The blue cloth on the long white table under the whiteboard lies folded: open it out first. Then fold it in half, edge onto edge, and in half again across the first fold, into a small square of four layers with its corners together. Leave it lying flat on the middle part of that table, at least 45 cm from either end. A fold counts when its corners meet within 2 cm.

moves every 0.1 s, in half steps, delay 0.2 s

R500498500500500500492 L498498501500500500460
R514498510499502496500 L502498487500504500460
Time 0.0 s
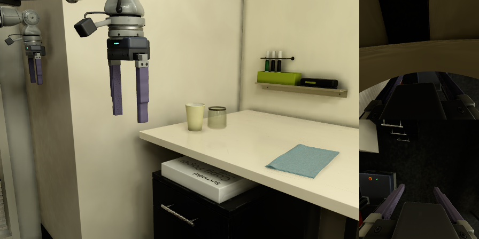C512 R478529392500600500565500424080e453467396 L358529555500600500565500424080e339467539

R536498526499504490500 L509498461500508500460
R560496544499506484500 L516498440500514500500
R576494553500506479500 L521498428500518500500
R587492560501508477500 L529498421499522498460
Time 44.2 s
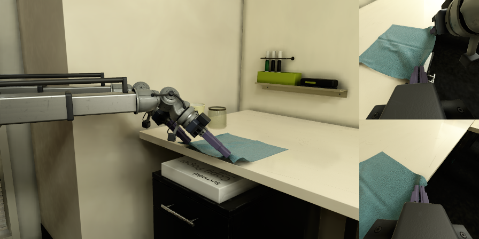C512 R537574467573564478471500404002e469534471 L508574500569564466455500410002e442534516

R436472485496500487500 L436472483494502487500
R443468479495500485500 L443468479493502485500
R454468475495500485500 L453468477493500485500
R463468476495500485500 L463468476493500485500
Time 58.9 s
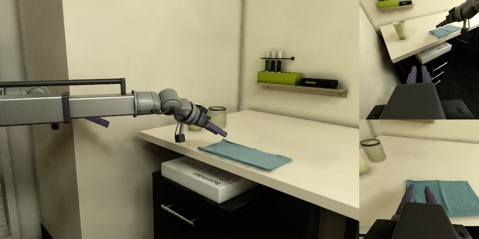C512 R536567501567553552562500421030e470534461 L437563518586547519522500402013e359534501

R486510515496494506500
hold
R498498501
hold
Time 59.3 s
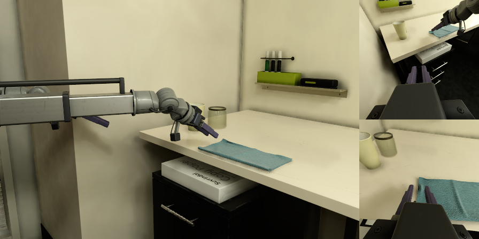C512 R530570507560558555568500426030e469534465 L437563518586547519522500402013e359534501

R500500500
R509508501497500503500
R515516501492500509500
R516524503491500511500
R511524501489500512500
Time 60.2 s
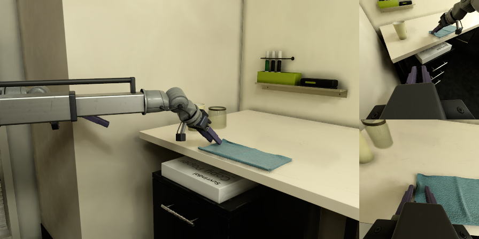C512 R533577508553569549568500427030e476534469 L437563518586547519522500402013e359534501

hold
hold
hold
R500498500500500500497
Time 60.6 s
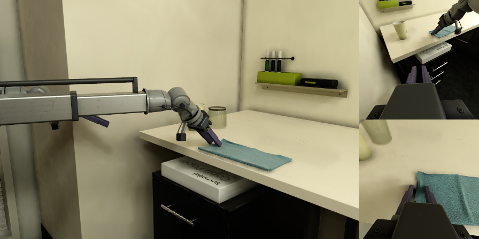C512 R533578508552571548568500427030e477533470 L437563518586546519522500402013e359533501

hold
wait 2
R500498500500500500497
hold
R498500501500500500497
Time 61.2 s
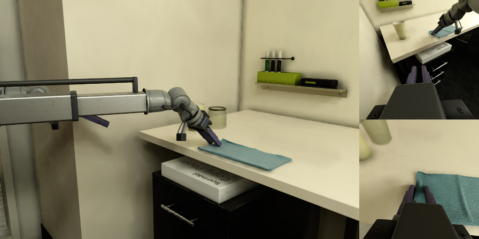C512 R533578508552571548568500427027e477534470 L437563518586546519522500402013e359534501

hold
R498498501500500500497
hold
R498498501501500502497
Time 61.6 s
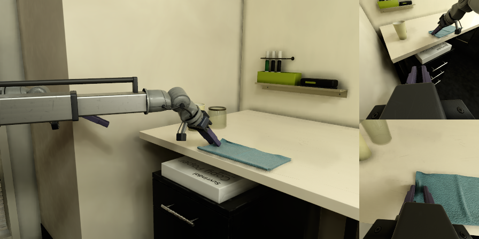C512 R533578508552571548568499427022e477533470 L437563518586546519522500402013e359533501

hold
R500498500500500500497
hold
R498500501500500500497
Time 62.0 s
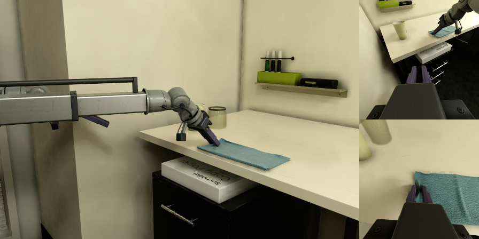C512 R533578508552571548568500427013e477534470 L437563518586546519522500402013e359534501

hold
R498498501500498500497
hold
hold
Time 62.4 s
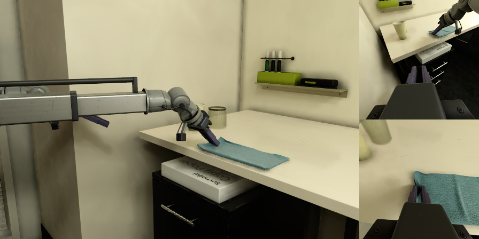C512 R533578507552571548568500426010e477533470 L437563518586546519522500402013e359533501

hold
R502488499505500496500
R503476497510500491496
R506466494514500485500
R508460491514500485500
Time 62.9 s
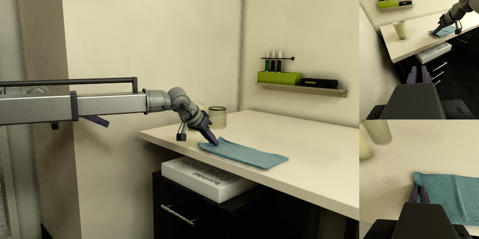C512 R533577508552570549568500427007e477534469 L437563518586547519522500402013e359534501

R509462489514500485500
R510464486512500486500
R513468487511500488508
R511472488510500491500
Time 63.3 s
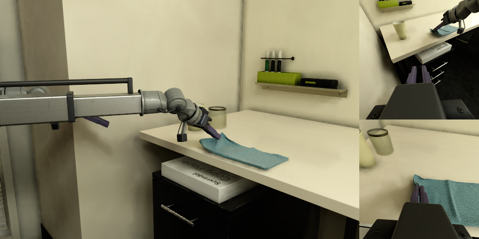C512 R535571506559559555568500427002e474534464 L437563518586547519522500402013e359534501

R506482494506500494500
hold
hold
hold
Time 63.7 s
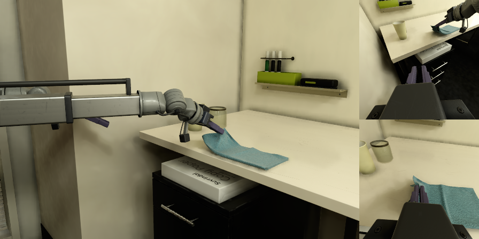C512 R537566503563551559568500427003e474534460 L437563518586547519522500402013e359534501

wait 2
R509480489506500494500
R522464476513500487500
R534456462514500485500
R543456457514500485500
R550460448512500486500
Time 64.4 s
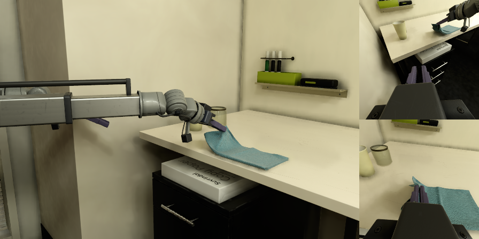C512 R540562501565545561568500427003e475534456 L437563518586547519522500402013e359534501

R557468442509500489500
R558484439
R560500439501500502500
R557520442492500509500
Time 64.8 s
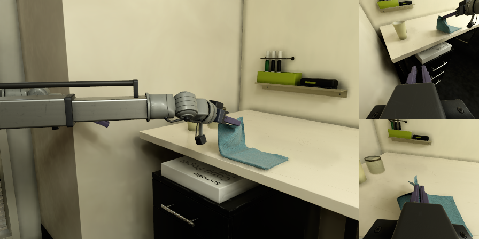C512 R550555490569534564568500427003e482534445 L437563518586547519522500402013e359534501

R555538442485500513500
R547550451481502519500
R540556460480502521500
R528552470480500521500
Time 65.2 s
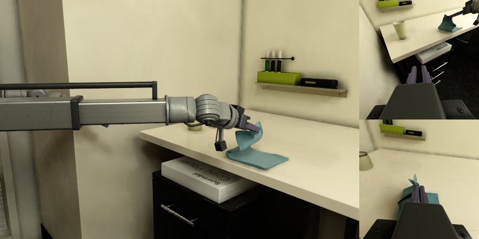C512 R563559477567540563569500427003e496534435 L437563518586547519522500402013e359534501

R518544477483500518500
R510534486486500515500
R506526494489500512500
R503514497492500507500
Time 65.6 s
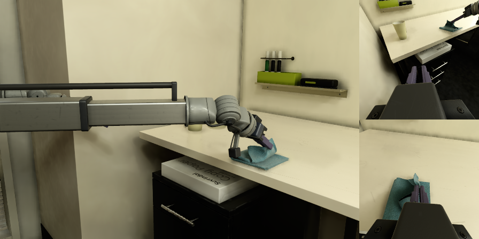C512 R570570470560557556568500427003e507534433 L437563518586547519522500402013e359534501

hold
R498496501500500500500
hold
hold
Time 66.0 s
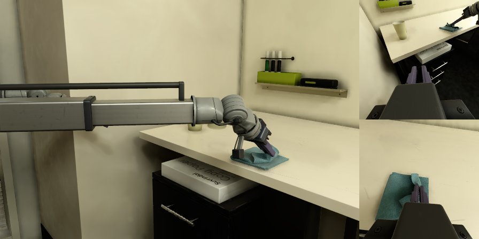C512 R571574469556564552568500427003e510534434 L437563518586547519522500402013e359534501

R499496496
R498496492
R498496494
hold
hold
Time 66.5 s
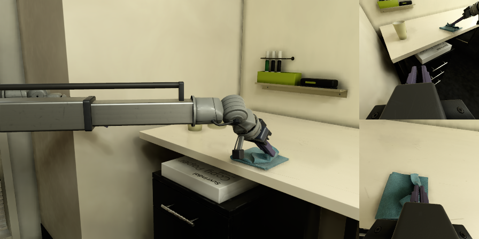C512 R571574468556564553568500427003e510534433 L437563518586547519522500402013e359534501

R498498501500500500511
hold
hold
hold
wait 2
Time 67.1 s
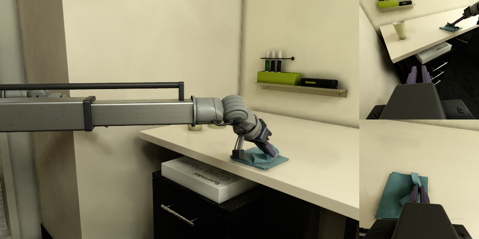C512 R571574468556564553568500427011e510534433 L437563518586547519522500402013e359534501

hold
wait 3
R501498497498500501500
R508504493497500503500
R515506487497500503500
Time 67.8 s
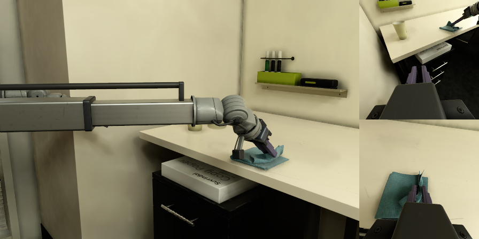C512 R571574468556564553568500427014e510534433 L437563518586547519522500402013e359534501

R520504485497502503500
R523502486497506503500
R527500491499512503500
R523502495499516503500
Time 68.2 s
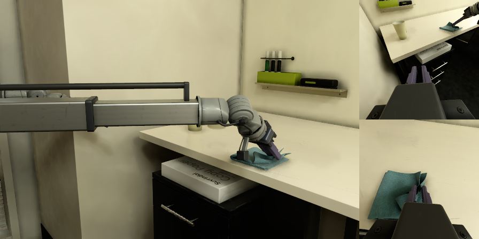C512 R574575465555566550567500426014e515534432 L437563518586547519522500402013e359534501

R513506496495514504500
R505506496495510504500
R499502498
R497492499501502497500
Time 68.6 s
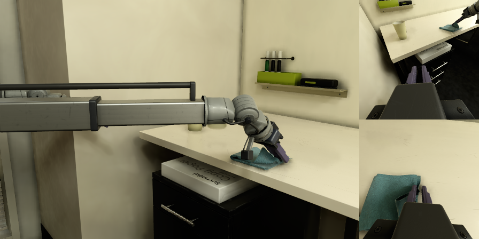C512 R578577463558569544561500420014e517534434 L437563518586547519522500402013e359534501

R498478501506500492500
R498468501510500486500
R498464501512500484500
R497470499508500487500
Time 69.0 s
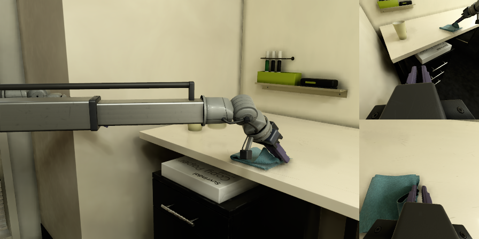C512 R579576463560567544559500419014e516534434 L437563518586547519522500402013e359534501

R500482500
hold
hold
R496496501500500500500
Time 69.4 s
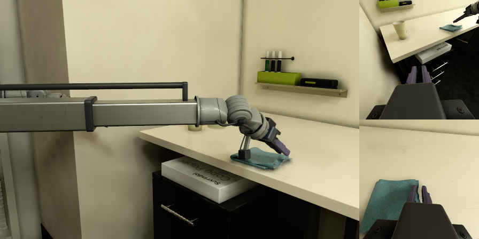C512 R579571463565559547559500419014e513534432 L437563518586547519522500402013e359534501

hold
hold
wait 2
R484496503500498500540
R472494503502496499540
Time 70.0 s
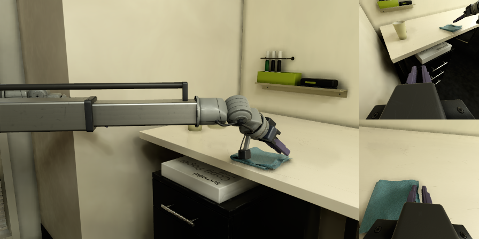C512 R579571463566559547559500419014e512534432 L437563518586547519522500402013e359534501

R460492500501494497540
R456494500501494497540
R452494501499494498540
R448494502502494499540
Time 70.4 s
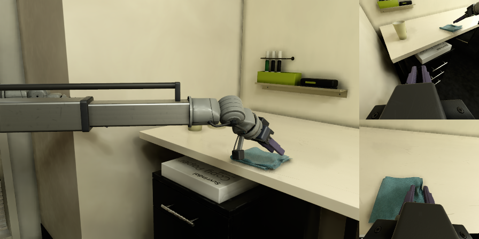C512 R571570463564558550562500421031e506534430 L437563518586547519522500402013e359534501

R448494502502492499540
R453494503501492497500
R458494501499494498500
R463494502500496500500
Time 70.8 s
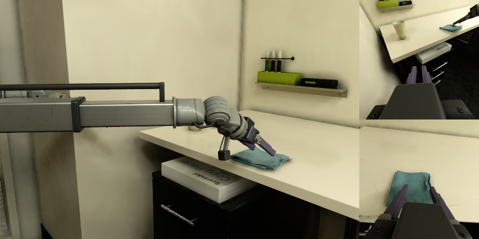C512 R561570464562557554566500425067e497534428 L437563518586547519522500402013e359534501

R469494502502496499500
R477496501500496500500
R485498501
hold
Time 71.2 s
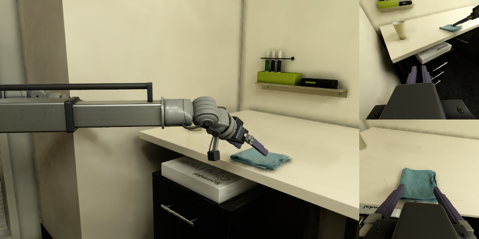C512 R554569464561556556568500427080e491534427 L437563518586547519522500402013e359534501

R498496501
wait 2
R500496500500500500500
R510496491500502500500
R525496473500504500500
R542496455500508500500
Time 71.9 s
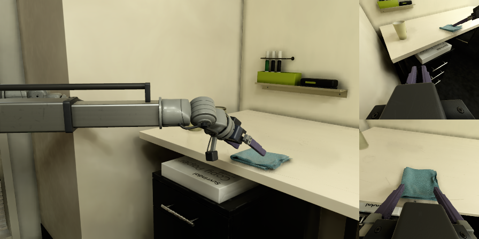C512 R554569464561556556568500427080e491534427 L437563518586547519522500402013e359534501

R555496442500510500500
R564498437500510500500
R570498431500510500500
R566504437497508503500
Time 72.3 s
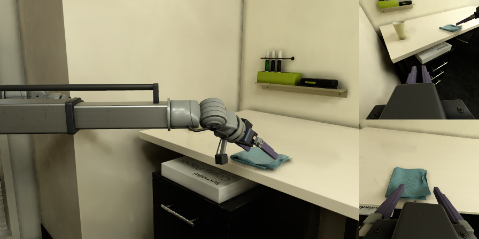C512 R564569453564556553564500423080e500534419 L437563518586547519522500402013e359534501

R556518446492506509500
R539530464488502514500
R518538484485500519500
R499530498487500517500
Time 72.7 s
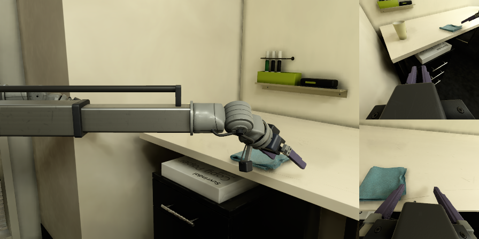C512 R576571442564560548560500420080e511534412 L437563518586547519522500402013e359534501

R487516506
R482502508497500503500
R480498509
R482498510
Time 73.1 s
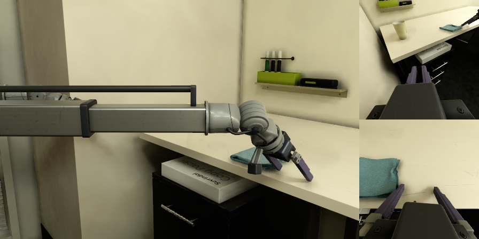C512 R578578440557570543560500420080e516534414 L437563518586547519522500402013e359534501

R484496509
R487496506
R487496504
R490496503
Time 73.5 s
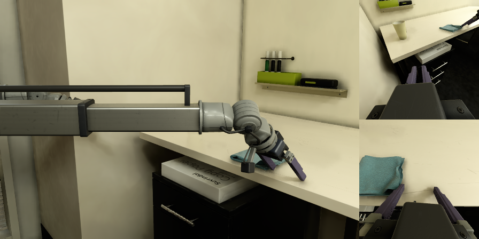C512 R574578442557570543560500420080e513534415 L437563518586547519522500402013e359534501

hold
R499492498501500497500
R501486496504500494500
R500478494508500491500
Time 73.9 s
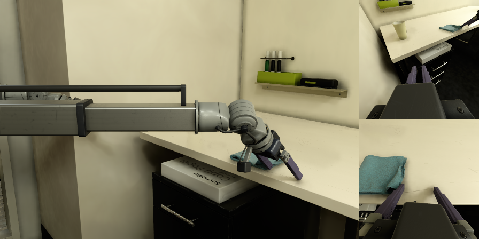C512 R572578442557570543560500420080e511534416 L437563518586547519522500402013e359534501

R499470496510500486500
R498464501512500484500
R497462503512500484500
R497470503509500489500
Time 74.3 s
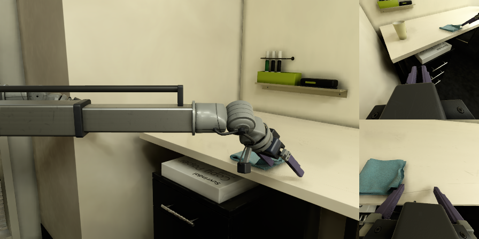C512 R573573441562563547560500420080e508534412 L437563518586547519522500402013e359534501

hold
hold
hold
hold
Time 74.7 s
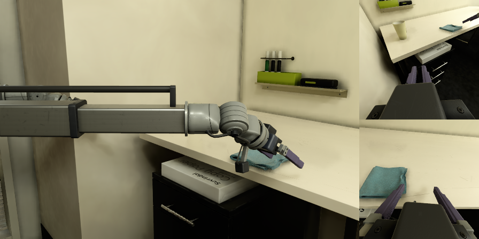C512 R572569441566556550560500420080e506534411 L437563518586547519522500402013e359534501

hold
hold
R500496500
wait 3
R507504508497500503500
R513514515494500506500
R515522514491500511500
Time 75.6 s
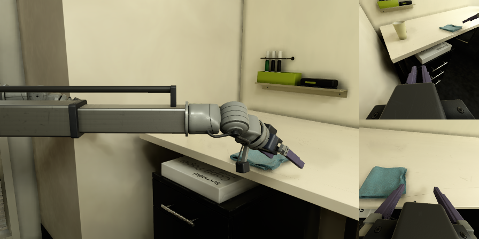C512 R573569441566557549560500420080e507534412 L437563518586547519522500402013e359534501

R512526511490500514500
R506524506489500512500
R501518502490500509500
R498514501494500508500
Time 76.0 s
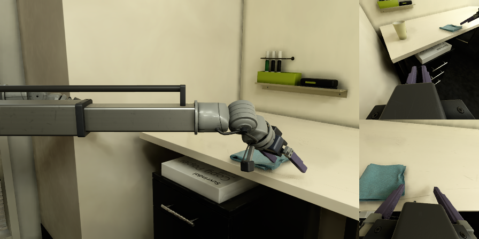C512 R576574444561564546560500420080e512534415 L437563518586547519522500402013e359534501

R498510501496500508500
R498504501
R498500501498500501500
R495498497
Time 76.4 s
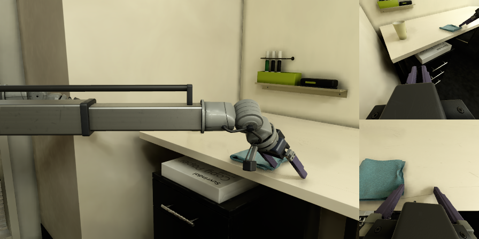C512 R576578444557570543560500420080e515534417 L437563518586547519522500402013e359534501

R492498496
R489498493
R487498492
R487496492
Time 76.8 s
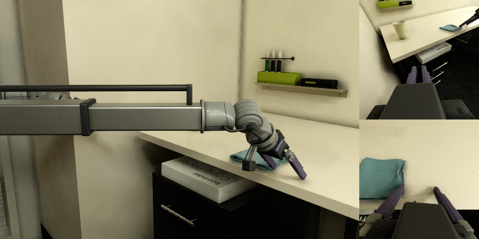C512 R575578443557571543560500420080e515533417 L437563518586547519522500402013e359533501

R487492494501500497500
R492476496507500489500
R492458502513500481500
R480452521514498479500
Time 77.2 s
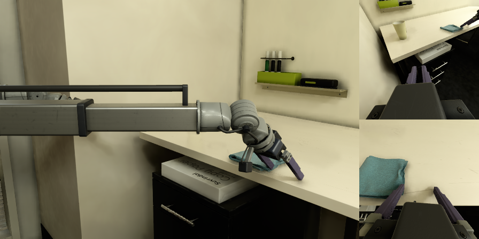C512 R573578442557570543560500420080e512534416 L437563518586547519522500402013e359534501

R462454544515494481500
R448466561510490486500
R443482565504490494500
R448494561501492497500
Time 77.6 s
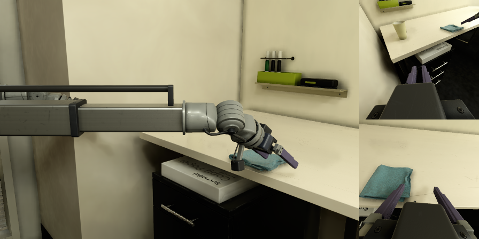C512 R569570446565557550561500421080e503534415 L437563518586547519522500402013e359534501

R455500555498494501500
R463504541497494503500
R471504533
R483502518499496503500
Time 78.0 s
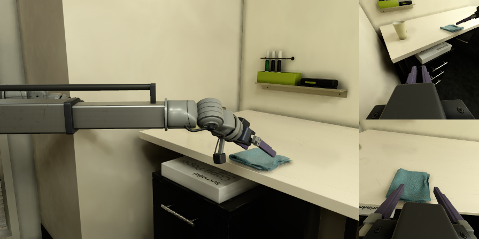C512 R557568460563555555566499425080e492534425 L437563518586547519522500402013e359534501

hold
hold
hold
R498496501500500500497
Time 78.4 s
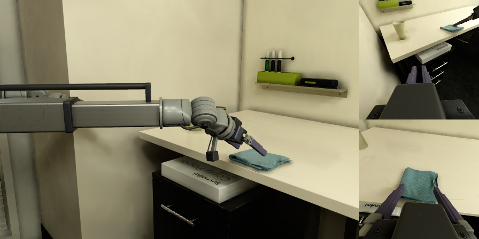C512 R554569463561556556568500427080e491534427 L437563518586547519522500402013e359534501

hold
hold
hold
R500496500500500500497
hold
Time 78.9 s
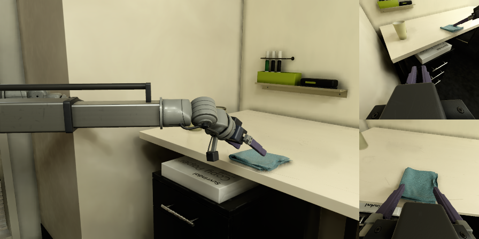C512 R554569463561556556568500427077e491534427 L437563518586547519522500402013e359534501

R498498501500500500497
hold
R499496503500500500497
hold
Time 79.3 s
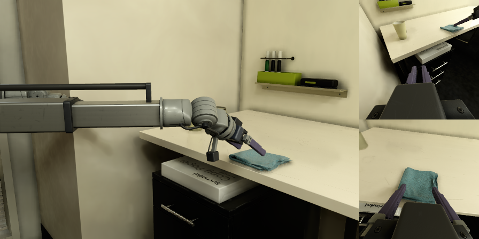C512 R554569463560556556568500427072e491534427 L437563518586547519522500402013e359534501

R500496500500500500497
hold
R498498501500500500497
hold
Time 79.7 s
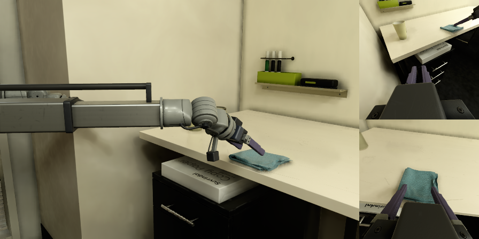C512 R554569463561556556568500427066e491534427 L437563518586547519522500402013e359534501

R498496501499500498497
hold
R498496501500500500497
hold
